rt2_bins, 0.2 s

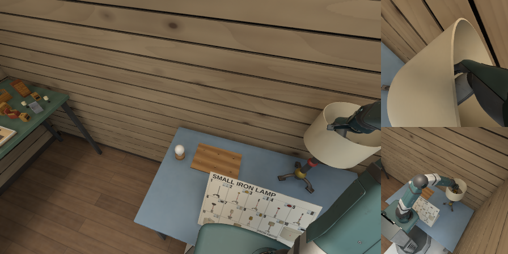R 591 -224 1102, -12 -22 -97, 99 -6 -11, 74, tips 15 3 125, 24 91 126, 7 92 126. Base. Camera 12 197 1693, 60 20 -78, 32 -95 0

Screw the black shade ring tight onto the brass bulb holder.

0 129 131 129 135 144 132 55 128 128 128 128 128 128 128 128 128 128 128 128
